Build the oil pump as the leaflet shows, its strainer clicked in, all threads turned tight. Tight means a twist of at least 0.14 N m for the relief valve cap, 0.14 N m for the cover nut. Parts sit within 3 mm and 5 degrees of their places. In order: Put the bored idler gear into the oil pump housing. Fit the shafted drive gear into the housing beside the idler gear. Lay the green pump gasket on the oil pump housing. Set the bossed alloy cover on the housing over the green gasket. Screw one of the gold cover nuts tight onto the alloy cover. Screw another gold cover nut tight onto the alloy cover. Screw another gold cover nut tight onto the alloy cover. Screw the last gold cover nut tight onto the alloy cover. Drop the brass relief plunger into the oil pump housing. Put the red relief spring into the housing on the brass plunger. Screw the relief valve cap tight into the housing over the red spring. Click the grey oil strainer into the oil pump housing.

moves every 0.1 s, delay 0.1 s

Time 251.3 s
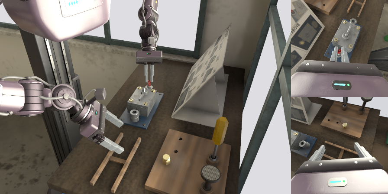C537 R482634377568573506509500400098e387548322 L504641464501575434400500499010e514524547

L499503500
L499504500
L499504500
L499503500
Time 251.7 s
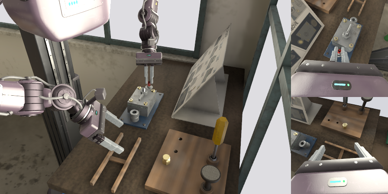C537 R482634377568573506509500400098e387548322 L504643464501575434400500499010e515525546

hold
L499500501
hold
hold
hold
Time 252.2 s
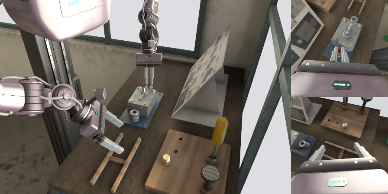C537 R482634377568573506509500400098e387548322 L504644465501575434400500499010e515526546

hold
hold
L499499499
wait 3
L499500500500500500513
hold
hold
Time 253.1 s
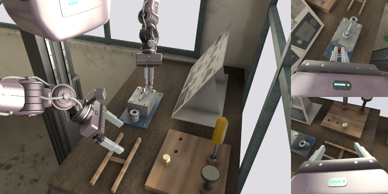C537 R482634377568573506509500400098e387548322 L504644464501575434400499499011e516526546

hold
hold
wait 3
L499491504
L499482507500500500505
